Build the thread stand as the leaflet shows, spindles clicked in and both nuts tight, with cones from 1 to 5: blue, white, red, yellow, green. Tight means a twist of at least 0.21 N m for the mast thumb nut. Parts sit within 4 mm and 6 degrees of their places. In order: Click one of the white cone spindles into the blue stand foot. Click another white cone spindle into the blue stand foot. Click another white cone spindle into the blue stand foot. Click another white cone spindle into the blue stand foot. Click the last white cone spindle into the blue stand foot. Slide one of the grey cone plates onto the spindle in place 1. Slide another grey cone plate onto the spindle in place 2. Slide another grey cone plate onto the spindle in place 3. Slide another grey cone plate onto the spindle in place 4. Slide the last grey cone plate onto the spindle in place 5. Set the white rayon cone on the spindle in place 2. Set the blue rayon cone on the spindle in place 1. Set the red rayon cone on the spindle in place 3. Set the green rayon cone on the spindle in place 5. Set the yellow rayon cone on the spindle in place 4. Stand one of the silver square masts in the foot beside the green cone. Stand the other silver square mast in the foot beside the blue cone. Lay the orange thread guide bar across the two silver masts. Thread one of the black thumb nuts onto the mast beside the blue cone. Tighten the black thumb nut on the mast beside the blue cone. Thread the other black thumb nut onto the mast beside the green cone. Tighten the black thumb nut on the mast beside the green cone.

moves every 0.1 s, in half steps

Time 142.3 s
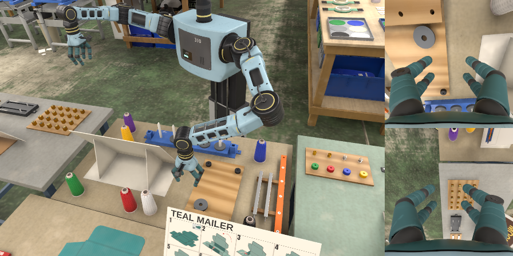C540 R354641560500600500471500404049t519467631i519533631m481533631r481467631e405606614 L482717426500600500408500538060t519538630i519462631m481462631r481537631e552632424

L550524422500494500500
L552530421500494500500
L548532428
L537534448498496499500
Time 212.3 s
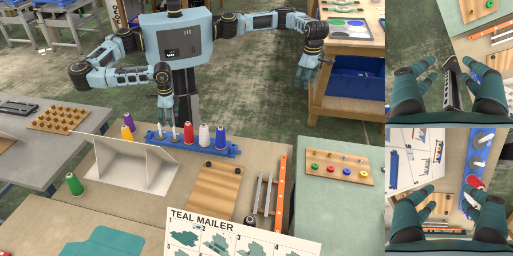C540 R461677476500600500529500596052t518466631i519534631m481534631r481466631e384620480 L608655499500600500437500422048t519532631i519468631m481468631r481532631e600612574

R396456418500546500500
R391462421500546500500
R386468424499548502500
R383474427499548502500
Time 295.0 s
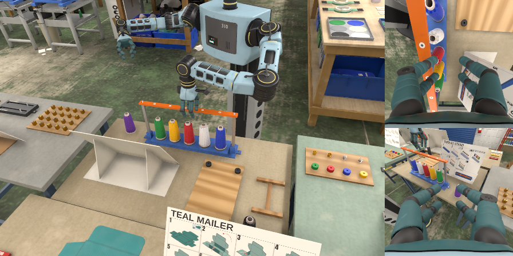C540 R398657604523540411403500474028t518478631i519522631m481522631r481478631e461637666 L487678487499600500472500404034t519524631i519474631m481474631r481525631e558631458

L576566417500486500500t500488496i500519494m500519494r500481494
L578572426498484499500t500497499i500504499m500504499r500496499
L581576431499484498500t500489497i500515495m500515495r500486495
L583580438499484498500t500504502i500495502m500495502r500505502
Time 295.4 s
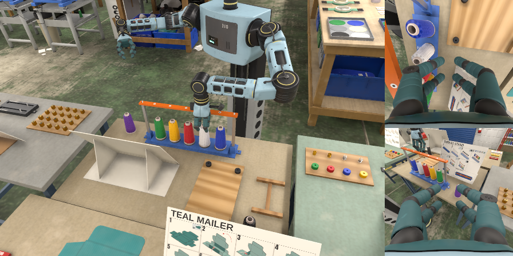C540 R398657604523540411403500474028t518478631i519522631m481522631r481478631e461637666 L500691473500600500481500402015t519516629i519485629m481485629r481514628e575633457

L587582440500484500500t500504502i500495503m500495503r500506503
L587580445500482500500i500492503
L591580448500482500500m500496502
L592580450498482499500
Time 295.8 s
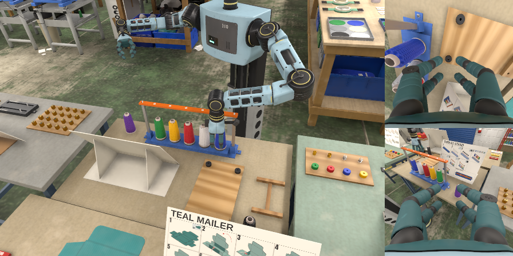C540 R398657604523540411403500474028t518478631i519522631m481522631r481478631e461637666 L515705463500600501491501400023t519520631i519481631m481481631r481519631e589633459

L593578455498482499500
L590574460498484499500
L584570467500484500500
L564562476499488502500
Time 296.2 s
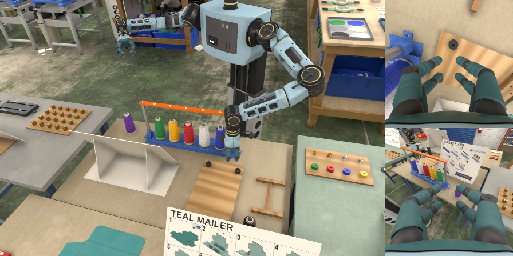C540 R398657604523540411403500474028t518478631i519522631m481522631r481478631e461637666 L530718456500600500501500400024t519520631i519480631m481480631r481520631e599631462

L546554483
L523542492
L511532497500498500500
L502518501
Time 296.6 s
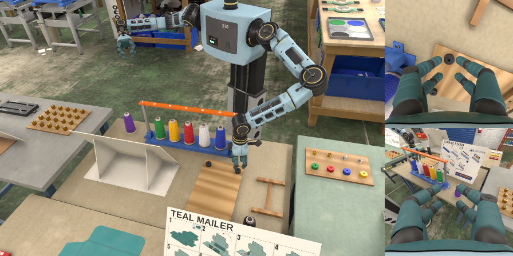C540 R398657604523540411403500474028t518478631i519522631m481522631r481478631e461637666 L535727454500600500504500400024t519520631i519480631m481480631r481520631e601632463

hold
hold
hold
L502512501498500499500
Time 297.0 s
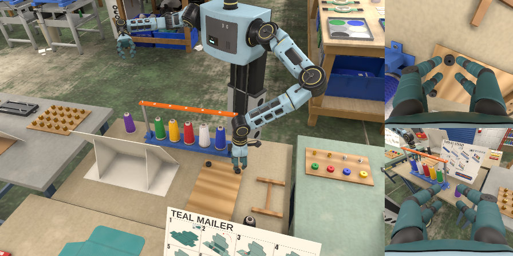C540 R398657604523540411403500474028t518478631i519522631m481522631r481478631e461637666 L535728454500600500505500400024t519520631i519480631m481480631r481520631e600633463

L502526499
L502540499498502499500
L501544498
L502538501
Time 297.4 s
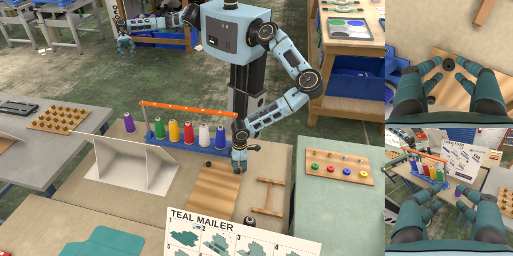C540 R398657604523540411403500474028t518478631i519522631m481522631r481478631e461637666 L535734453500600500504500400024t519520631i519480631m481480631r481520631e598636463

L502528501t500495500i500504500m500505500r500495500e484510498
L502516501
Lt500495500i500504500m500506500r500494500
Lt500495500i500504500m500506500r500494500
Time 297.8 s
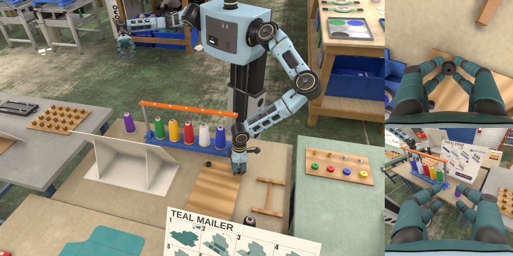C540 R398657604523540411403500474028t518478631i519522631m481522631r481478631e461637666 L535737454500600500504500400015t519515631i519484631m481484631r481515631e596637463

Lt500495500i500504500r500494500
Lt500495500i500504500m500506500r500494500
Lt500495500i500504500m500507499r500494500
Lt500495500i500504500m500507499r500494500
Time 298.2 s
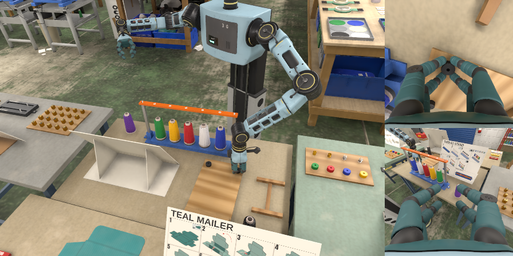C540 R398657604523540411403500474028t518478631i519522631m481522631r481478631e461637666 L535737454500600500504500400005t519509631i519488631m481489632r481508631e596637463

Lt500495500i500504500m500507499r500495500
Lt500496500i500499500m500506499r500499499
Lt500498499i500503499m500505498r500496498
Lt500496497i500507497m500508496r500492496
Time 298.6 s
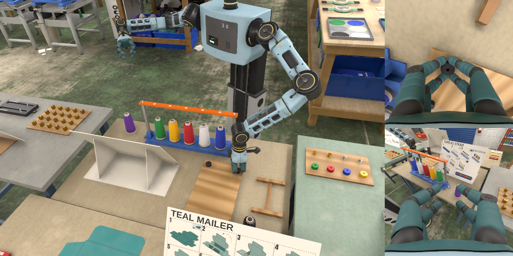C540 R398657604523540411403500474028t518478631i519522631m481522631r481478631e461637666 L535737454500600500504500400001t519506631i519488631m481491632r481507631e596637463

hold
Lt500496498i500507497m500508497r500492497
hold
hold
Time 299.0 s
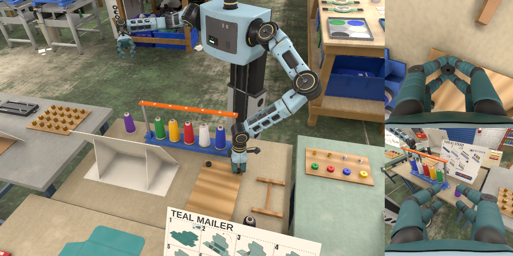C540 R398657604523540411403500474028t518478631i519522631m481522631r481478631e461637666 L535737453500600500504500400000t519505630i519490630m481492631r481505631e596637463

L502488501i500506498
L502472501
L496448501
L487430501500502500500
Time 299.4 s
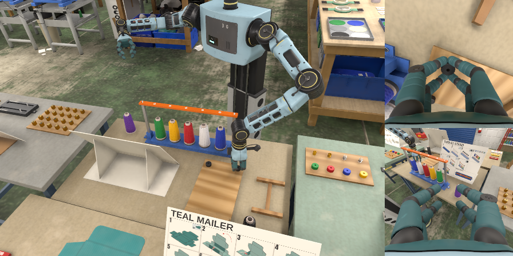C540 R398657604523540411403500474028t518478631i519522631m481522631r481478631e461637666 L535732453500600499504499400000t519505630i519490630m481492631r481505631e598635463

L478410498
L470396496502504499500
L467386491502506499500
L468382487502506499500
